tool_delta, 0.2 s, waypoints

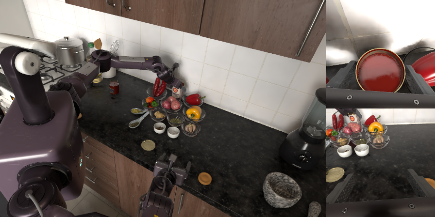R 94 683 549, 32 37 87, 94 0 -35, 97. L 144 704 1162, 51 71 49, 69 0 -72, 90. Camera 792, 4 61 79, 100 -6 0

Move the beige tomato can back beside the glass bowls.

R500499499500500500500 L509499460
